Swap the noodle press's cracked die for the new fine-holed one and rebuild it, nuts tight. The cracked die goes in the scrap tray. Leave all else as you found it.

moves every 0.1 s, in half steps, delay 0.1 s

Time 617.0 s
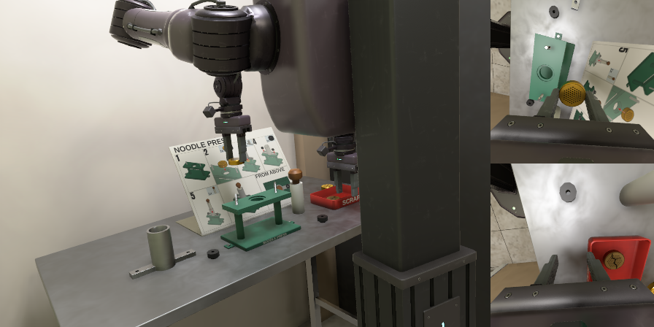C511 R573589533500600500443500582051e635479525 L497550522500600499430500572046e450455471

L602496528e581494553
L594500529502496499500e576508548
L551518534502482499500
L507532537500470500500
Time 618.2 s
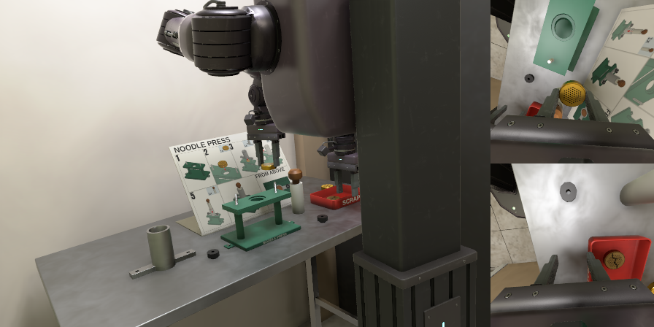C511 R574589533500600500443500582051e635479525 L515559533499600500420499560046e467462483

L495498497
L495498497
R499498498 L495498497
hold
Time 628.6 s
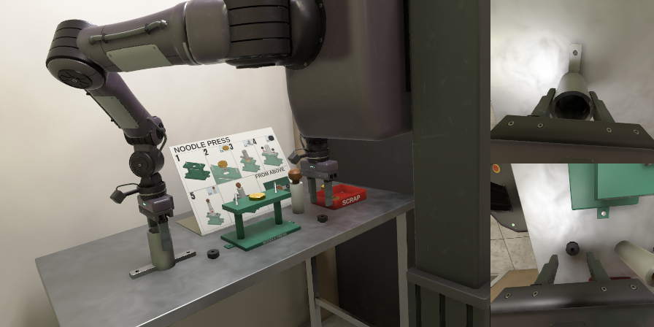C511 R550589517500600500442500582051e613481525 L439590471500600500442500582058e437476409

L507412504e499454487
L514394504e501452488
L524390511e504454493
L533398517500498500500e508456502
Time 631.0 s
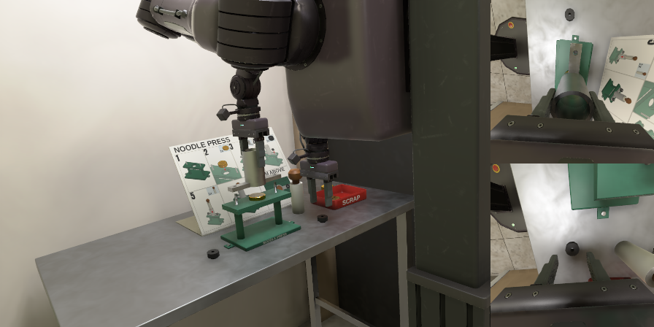C511 R550589517500600500442500582051e613481525 L503552506500600500442500581058e468455445

hold
hold
L497496495
L498496493
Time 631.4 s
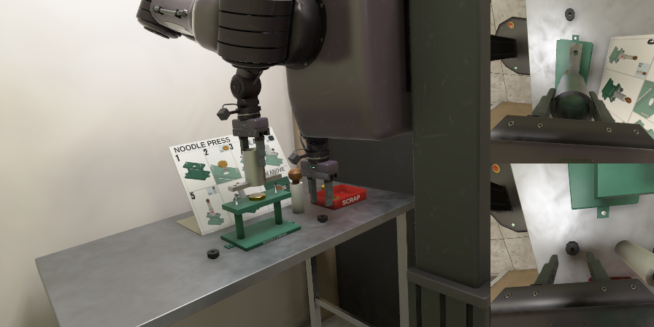C511 R550589518500600500442500582051e613481525 L503552506500600500442500581058e468455445

L498494493
hold
hold
hold
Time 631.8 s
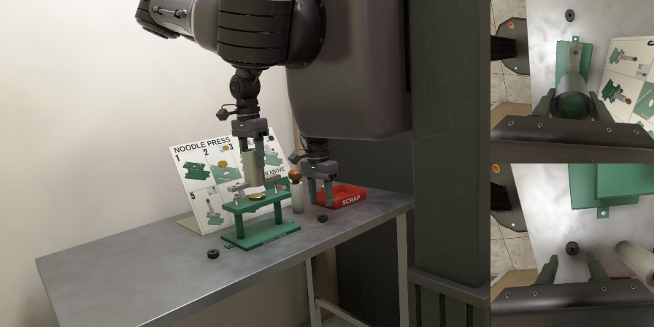C511 R550589517500600500442500582051e613481525 L503552505500600500442500581058e467455445

L501496498
L502500499502502501500
L503504497
L501506496
L499504496
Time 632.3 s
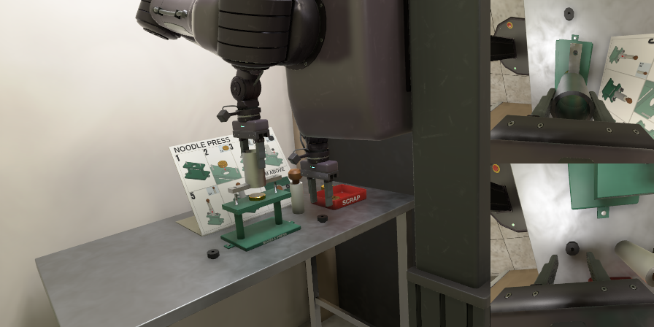C511 R550589517500600500442500582051e613481525 L503554506500600500442499582058e467457446

L499504496
L499504496
L499504498
L501504498
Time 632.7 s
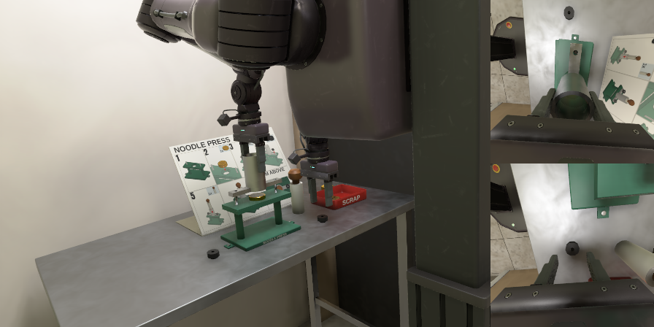C511 R550589517500600500442500582051e613481525 L503556506500600500442499582058e467458446

L501506496
L499506496
L499504496
L499504498
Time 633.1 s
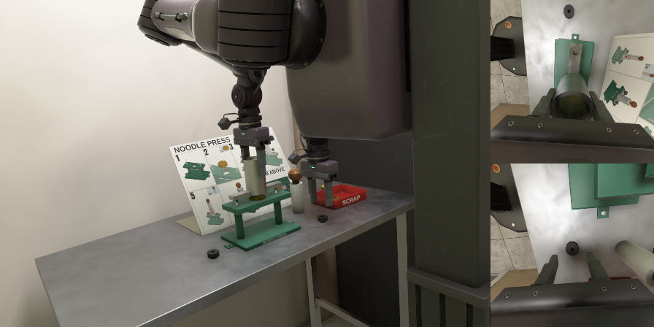C511 R550589517500600500442500582051e613481525 L503559506500600500442499582058e467459447

L501506496
L501506496
L499504496
L499504496
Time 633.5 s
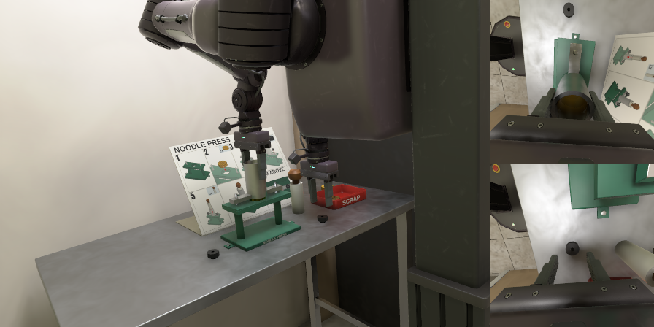C511 R550589517500600500442500582051e613481525 L503561506500600500442499582058e468461447

L499504496
hold
hold
R501518498
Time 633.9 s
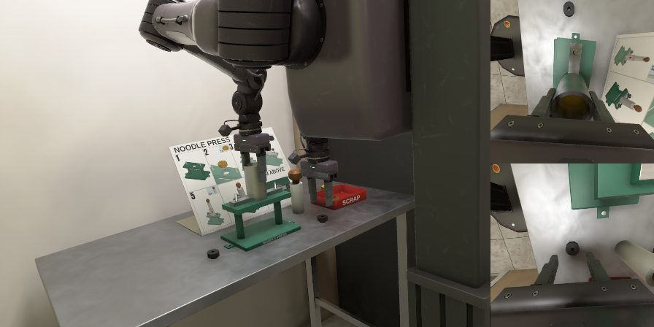C511 R550589517500600500442500582051e613481525 L503562506500600500442500582058e468462447

R501536498
R501542498
R501540498
R501532498e485514500
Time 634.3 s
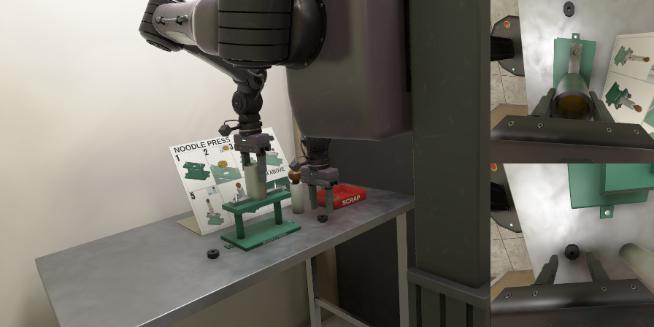C511 R550598518500600500442501582051e610486525 L503562506500600500442500582058e468462447

R499522496e485510500
R499512496502500501500e489504501
hold
hold
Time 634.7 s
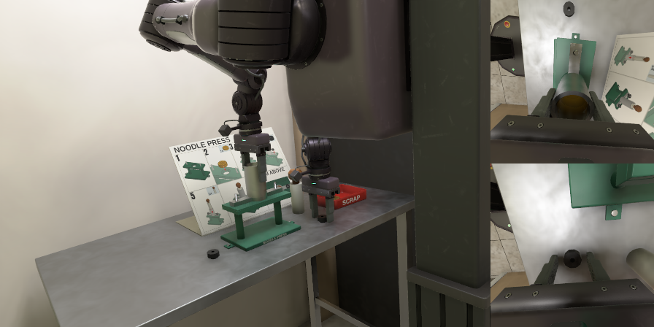C511 R550602517500600500442500582051e609487525 L503562506500600500442500582058e468462447

hold
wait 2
R499496498
hold
hold
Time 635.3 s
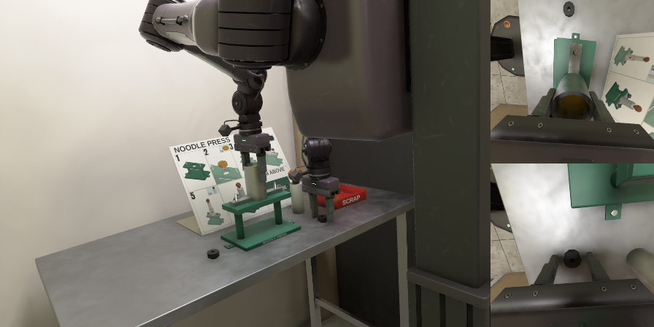C511 R550602518500600500442500582051e609487525 L503562506500600500442500582058e467462447

hold
R499498498500500500464 L501502498500500500524
hold
hold
R501500498
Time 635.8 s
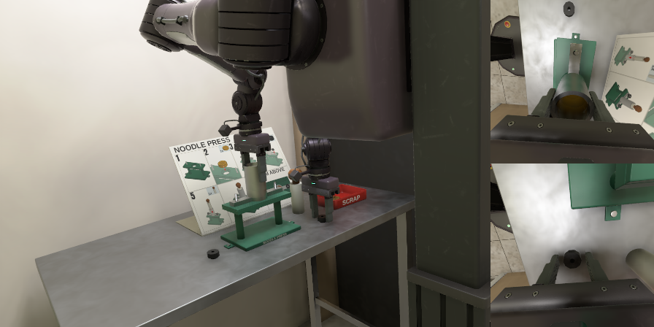C511 R550601517500600500442500582032e609487525 L503562506500600500442500582058e468462447

hold
hold
hold
hold
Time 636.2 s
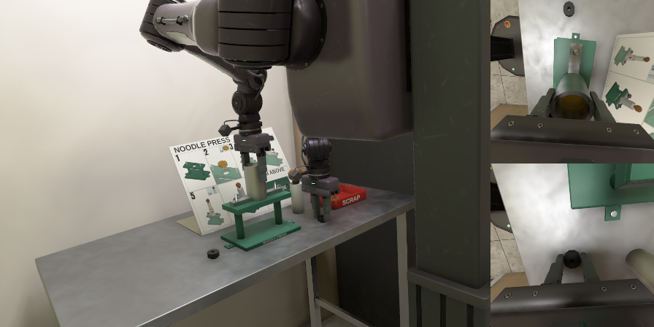C511 R550601517500600500442500582030e609487525 L503563506500600500442500582075e468462448

hold
L499498496
hold
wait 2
R501470498 L501470498e503480497
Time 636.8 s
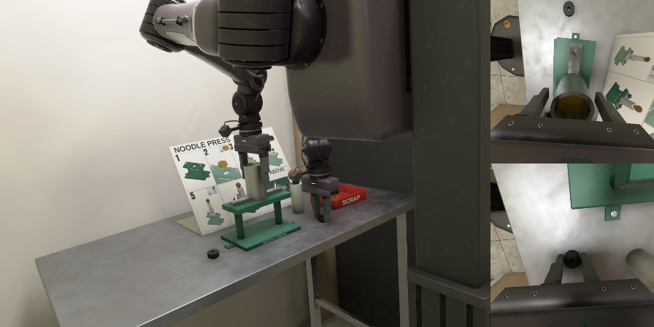C511 R550601517500600500442500582030e609487525 L503563506500600500442500582082e468462447

R501440498500496500500 L501442496e504464493
R497416497500474500500 L500418494e500456485
R493406496500450500500 L493410488500500500468e496454478
R488408499500426500500 L469432469e476462465
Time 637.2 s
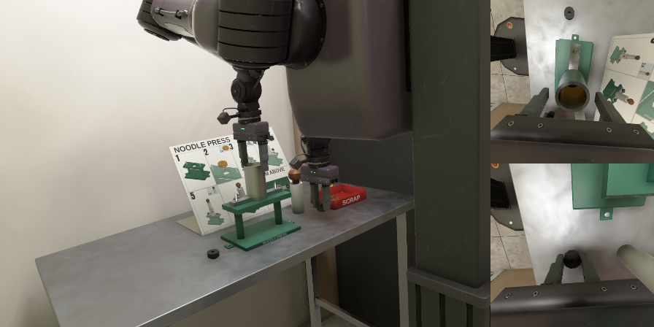C511 R550587518499600500431500573030e613477525 L503549506500600500442500582082e467452444

R486416498501410498500 L444462448
R486420498501404498500 L430488436
R486422498500402500500 L425504432
R484430498500404500500e495454495 L427516433
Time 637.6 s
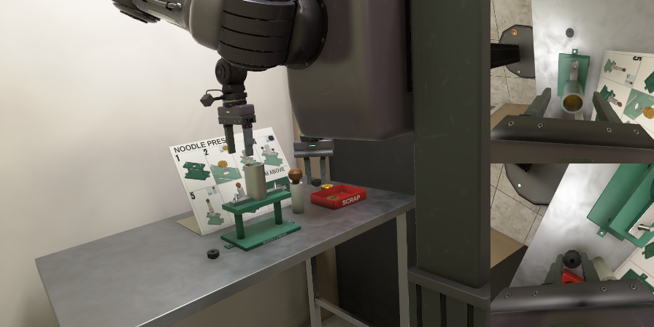C511 R547569518500600500401500512030e614467524 L491542494500600500442500582060e454449430

R482440497500404500500e481458495 L433524434
R478458498501402498500e476464498 L443546443
R471474498500402500500 L452570454
R466488497500402500500 L466586466e482538491
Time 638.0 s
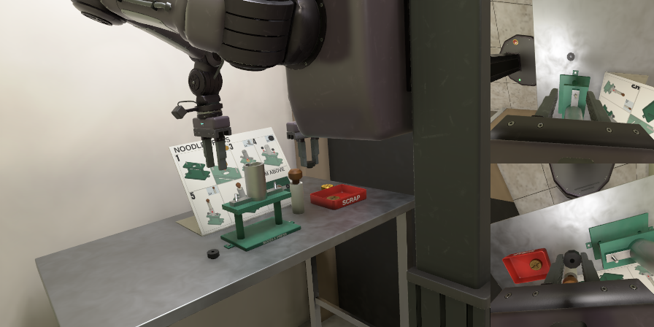C511 R542557518500600500419500441030e609459523 L477551481500600500442500582050e445454419

R464496494500404500500 L479592478e488544505
R464500494500404500500 L486594482e492548512
R464500494499404502500 L488594482e496550515
R466498495499402502500 L488586484e496550514
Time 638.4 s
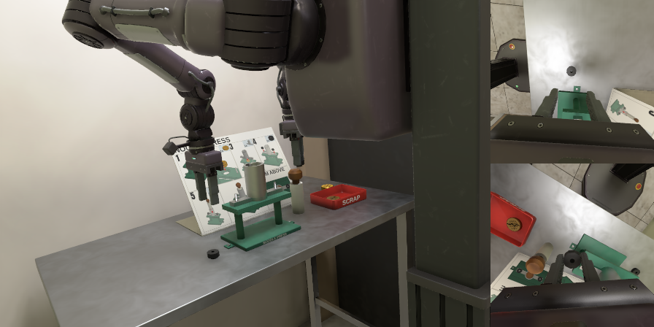C511 R534557517500600500481500402030e600455523 L472572476500600500442500582050e443464420

R466498495500402500500 L491576487e497554510
R464498494502404501500 L496556491e497554503
R464498494500404500500e452480487 L498536493e495546497
R464498494500402500500 L499516498e498526499
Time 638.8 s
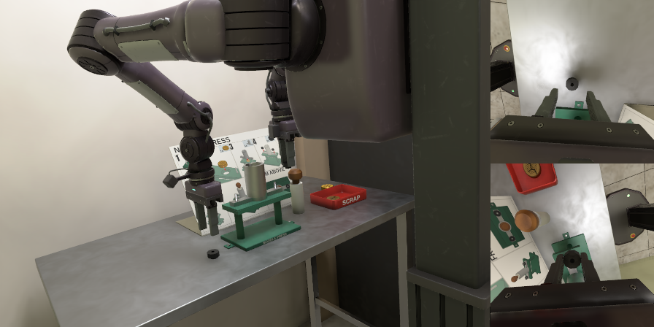C511 R526557516500600500553500415030e590451520 L470587474500600500442500582050e442475420

R466500495499404502500
R471508494499418502500
R478516496500434500500
R488524499502462501500
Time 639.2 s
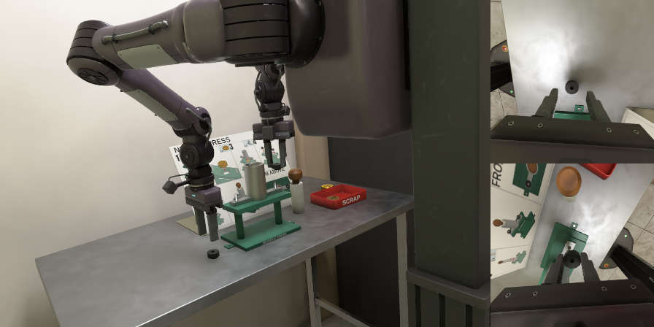C511 R518558515500600500594500467030e581448518 L469588474500600500442500582050e442476420

R496528499502486501500
R502518499
R502506499
hold
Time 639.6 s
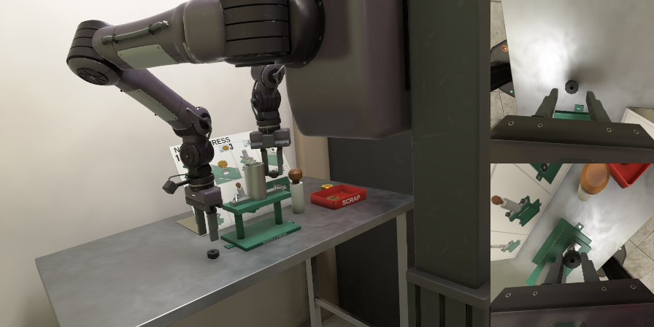C511 R517563516500600501598500479030e579450518 L469588474500600500442500582050e442476420

hold
hold
hold
R504498499 L504500501
hold
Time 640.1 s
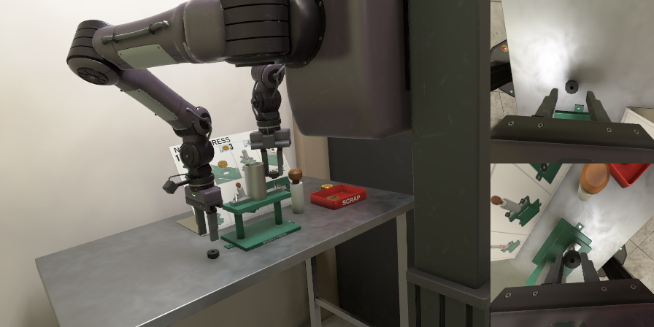C511 R517563516500600501598500478030e579450518 L470588474500600500442500582050e442476420

hold
hold
R502500499
R502504501498500499500
R500508500
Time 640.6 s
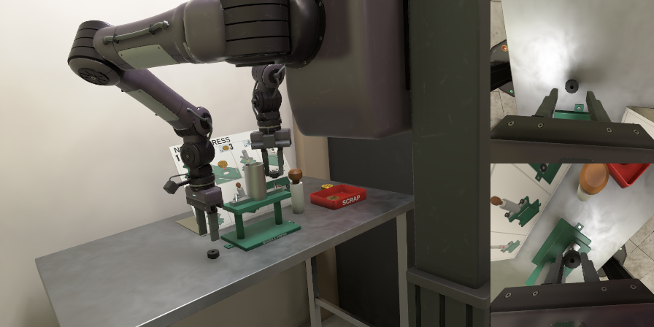C511 R517563516500600500598500478030e579451518 L470589475500600500442500582050e442476421

R501510498
R501510498
R502510499499500502500
R502510499
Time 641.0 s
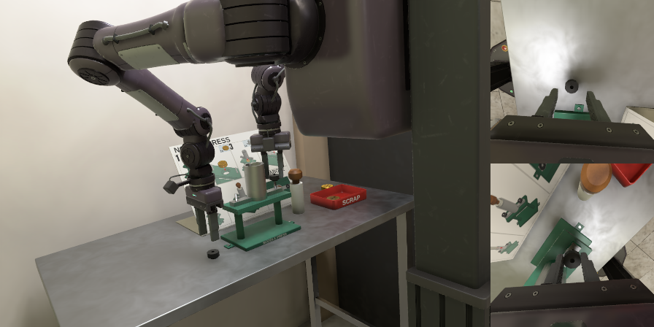C511 R517566516500600499598500478030e579452518 L470589475500600500442500582050e442476421

R502508499
R502508499
R501510498
R501510498
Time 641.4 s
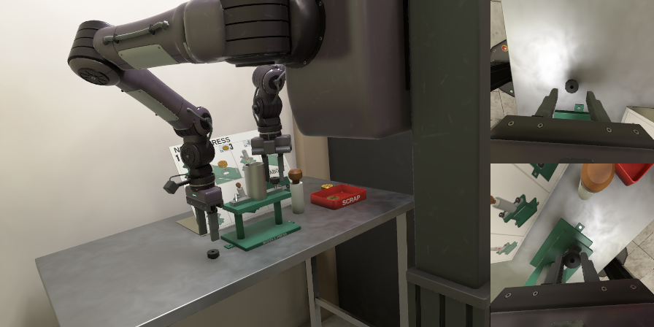C511 R517568516500600499598500478030e578454519 L470589475500600500442500582050e442476421

R502510499
R502508499
R502504499
hold
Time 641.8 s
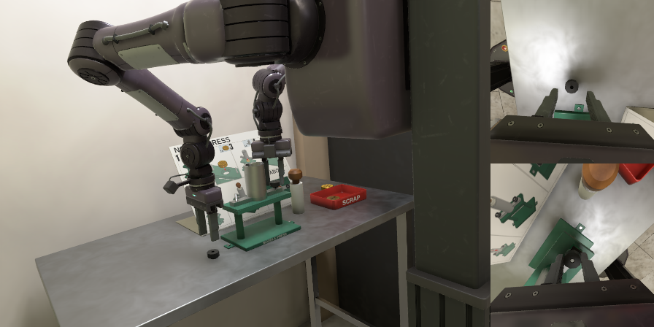C511 R517570516500600499598500478030e578455519 L470589475500600500442500582050e442476421

hold
R502502499500548500500e513538514 L504518501
R502502499500598500500 L506536502
R502502499500614500500 L506542502
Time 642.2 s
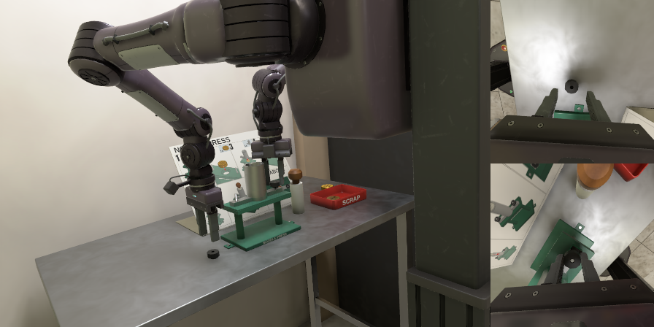C511 R517570516500600500589500454030e580460521 L470592475500600500442500582050e442479422

R502502499500616500500 L504540499
R502502499500618500500 L502534499e505536503
R502502499498618499500 L502524499e502532499
R502502499498616499500e503524503 L501512498e502520499
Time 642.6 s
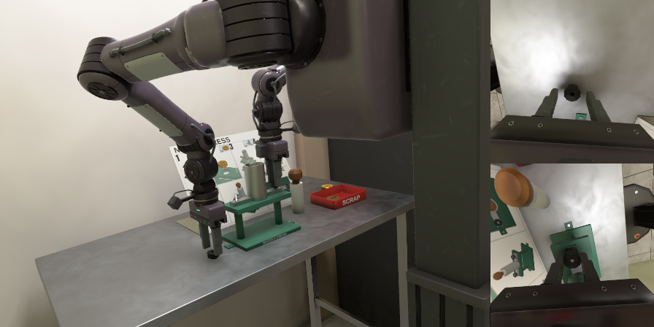C511 R517570516500600500510500400030e583467523 L471601475500600500442500582050e443485423

R503502497498616499500 Le501506502
R503502497498618499500
R503502497498618499500e501526502
R502502499498616499500
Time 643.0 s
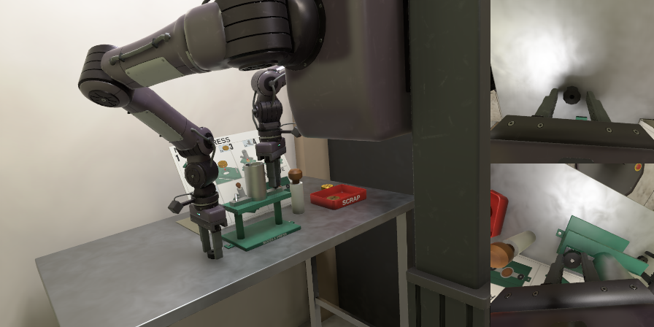C511 R517570516500600500437500422030e585471524 L471601475500600500442500582050e443486423

R502502499498616499500e503520503
R501502498498618499500e494504498
R501502498498618499500e494502498
R502502499500616500500e494500498
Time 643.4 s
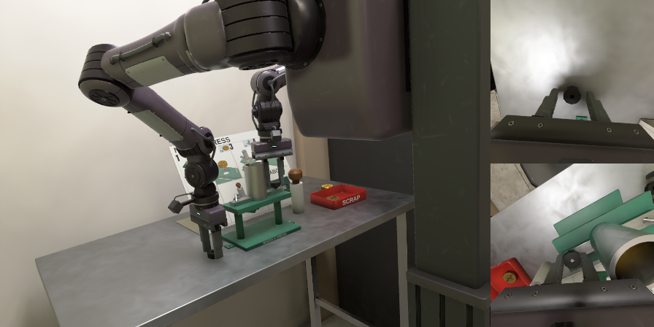C511 R517570516500600500400500500030e585473524 L471601475500600500442500582050e443486422

R502502499500616500500e496500499
R502502499498618499500e496508499
R502502499500616500500e496510499
R502502499500616500500e494502498
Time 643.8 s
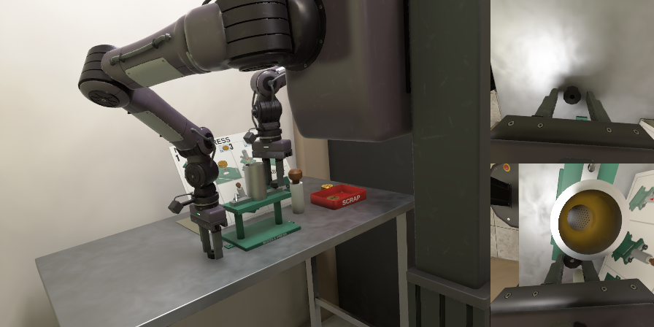C511 R517570516500600500438500578030e585474524 L471601475500600500442500582050e443486423

R502502499498616499500e494498498
R502502499500618500500e496502499
R502502499500608500510e496502499
R502502499498566499500
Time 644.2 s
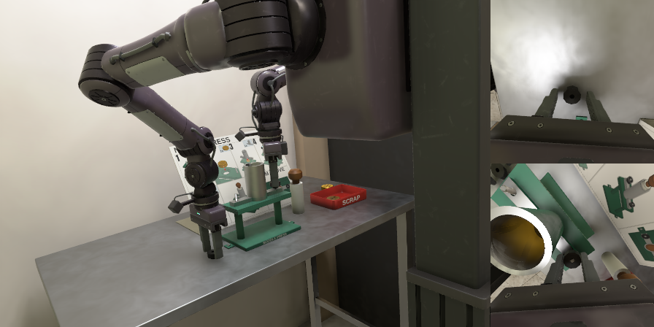C511 R517570516500600500521500598030e585473524 L471601475500600500442500582050e443486423

R502502499500524500500
hold
hold
hold
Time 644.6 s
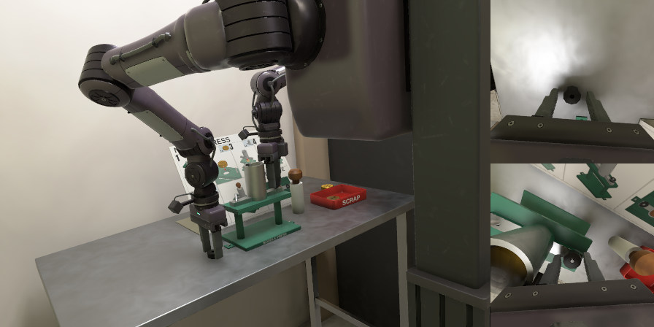C511 R517571516500600500540500592040e585474524 L471601475500600500442500582050e443486423

R501498498499490502500
R501498498499450502500
R502498499500408500500e487476494
R503496497500388500500
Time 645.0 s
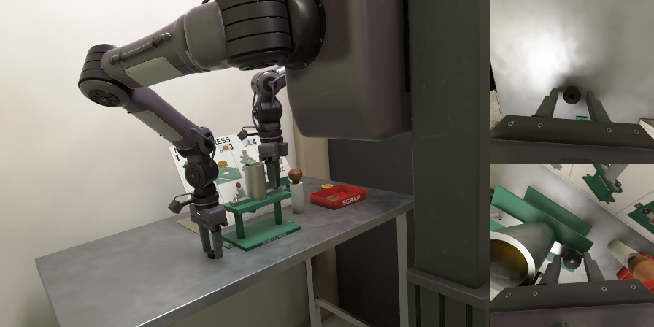C511 R517571516499600500514501599040e584471524 L471601475500600500442500582050e443486422

R501496498500384500500
R501498498502384501500e485474494
R502498499502386501500
R502498499500384500500e486472492
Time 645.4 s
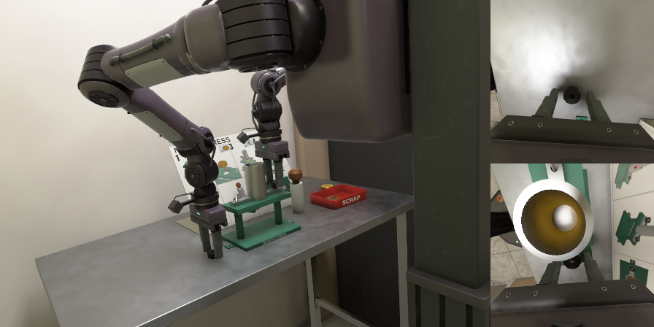C511 R517570516500600500432500573040e582465523 L470601475500600500442500582050e443485423

R502498499499384502500
R501496498499384502500
R502498499500384500500e488486492
R502498499502386501500e494502498
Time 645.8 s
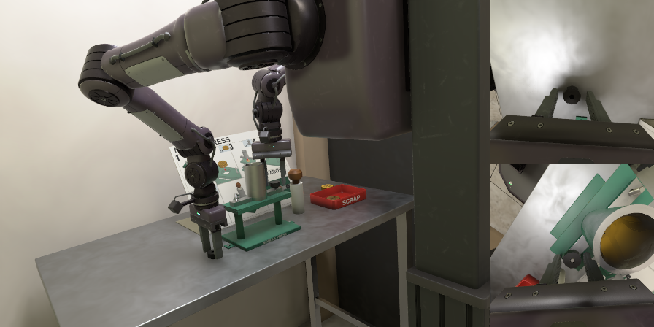C511 R517570516500600499400500492040e580459521 L471601475500600500442500582050e443486423

R502498499501386502500
R502498499499384502500e496502499
R501498498500384500500e492502498
R502500499500386500500e494502498
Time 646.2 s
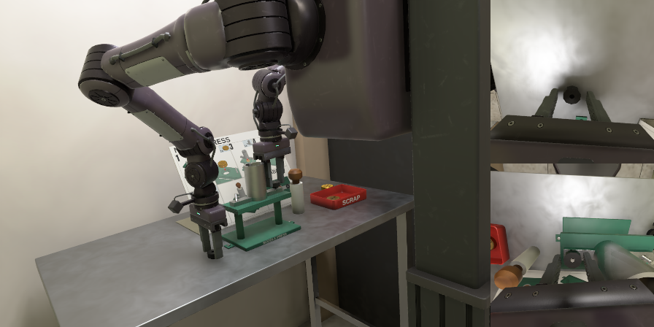C511 R517570516500600499443499418040e580459521 L471601475500600500442500582050e443486422

R501498498502386501500e499506502
R502498499502386501500e499506502
R502498499500384500500e494500498
R502500499500384500500e496502499
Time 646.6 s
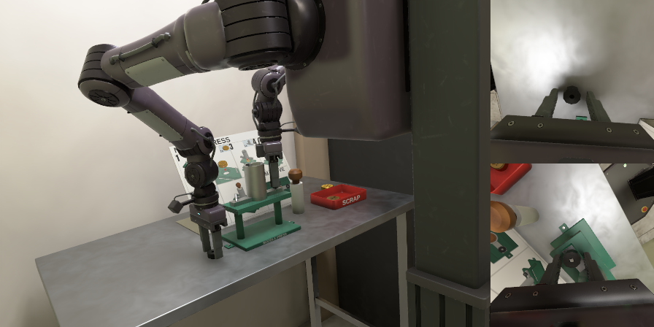C511 R517570516500600500538500408040e580459521 L471601475500600500442500582050e443486422

R500498500499386502500e496500499
R501498498499386502500e496502499
R502498499500392500475e494500498
R502500499500434500500
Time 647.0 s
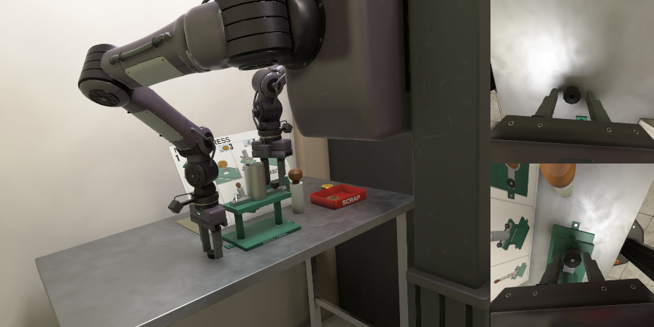C511 R517570515500600499592500460040e580459521 L471601475500600500442500582050e443486423

R502498499500478500500
hold
hold
R502500499
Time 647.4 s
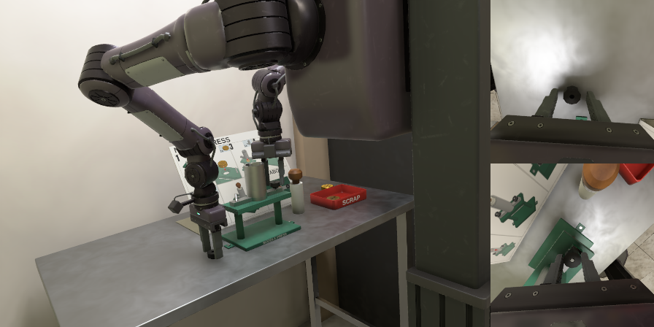C511 R517570516500600499598500479030e579458520 L470601475500600500442500582050e443486423

hold
hold
R502500499500550500500 L501500498500500500465
R502500499500598500500
R502500499500614500500 L502498499
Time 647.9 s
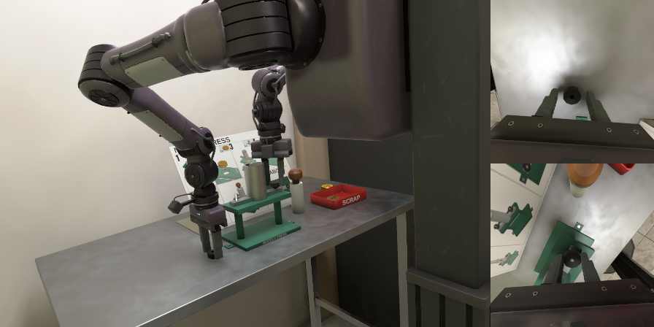C511 R517570516500600499583500445030e581461522 L470601475500600500442500582050e443486422

R502500499500616500500
R502500499500616500500
R502500499500616500500
R502500499498616499500e501522502
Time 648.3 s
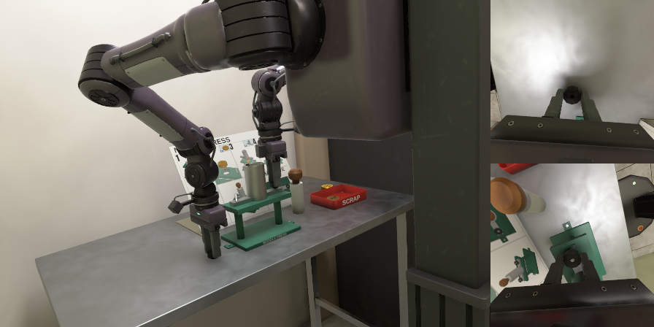C511 R517570516499600500509500400030e584469524 L471601475500600500442500582031e443486422

R502500499498616499500
R502500499498616499500
R502500499498616499500e503526503 L500494500
R502500499498614499500e494506498 L502474499
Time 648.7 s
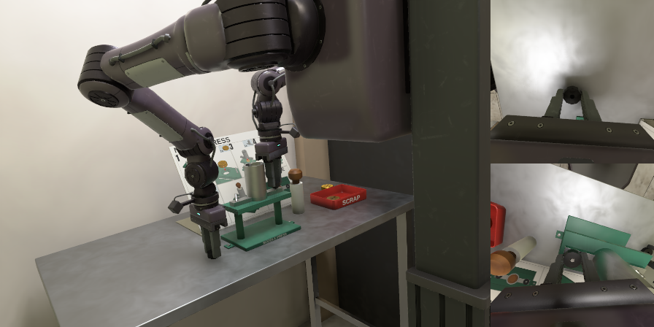C511 R517570516500600499421499439030e585473524 L470600475500600500442500582031e443486422

R502500499500616500500e494502498 L502450499
R502500499500616500500e496500499 L501428498
R502500499500616500500e496504499 L500412500
R502500499500614500500e496500499 L495406497
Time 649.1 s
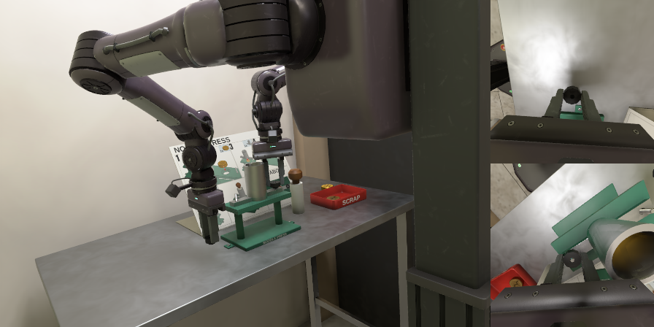C511 R517570516499600500403499523030e585473524 L470583475500600501442500582031e441477419

R502500499500616500500e494500498 L489406495
R502500499499616498500e490500497 L481410493
R502500499498616499500 L475414493
R502500499498616499500 L471422492
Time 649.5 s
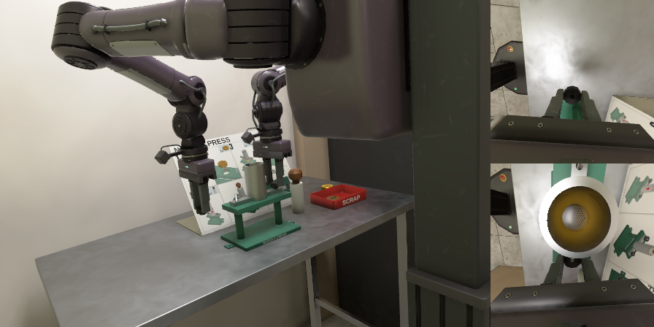C511 R517570516499600500447500585030e586474524 L466566474500600501442500582031e439467411

R502500499498614499500e492500498 L473434493e501484488
R502500499498614499500e486480496 L479454492e502470486
R502500499498608499510 L485468494e508460494
R502500499498568499509 L493482496e506476500
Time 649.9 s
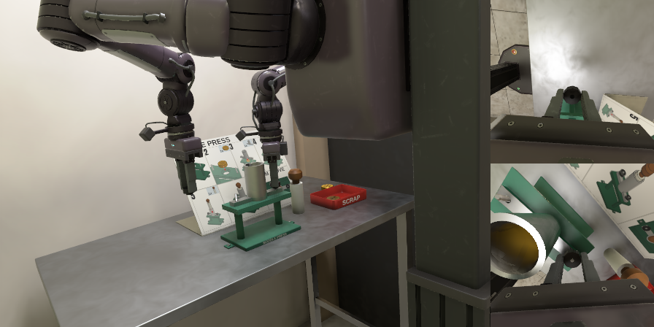C511 R517570516499600500530500595030e586474524 L461554472500600500442500582031e439460407

hold
hold
R501498498500500500500
hold
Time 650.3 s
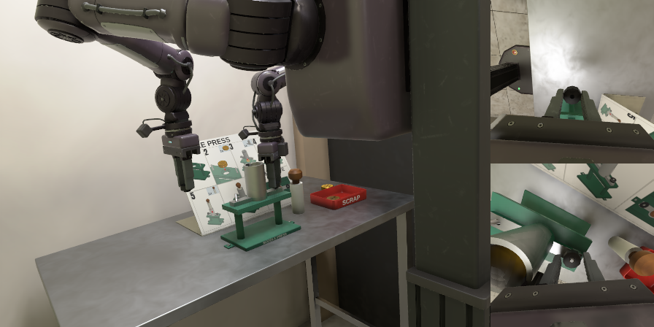C511 R517570516500600500539500592039e585474524 L460554472500600500442500582031e439459406

R501498496500492500500
R502498499500450500500
R502498499499406502500e489474495
R502498499499388502500
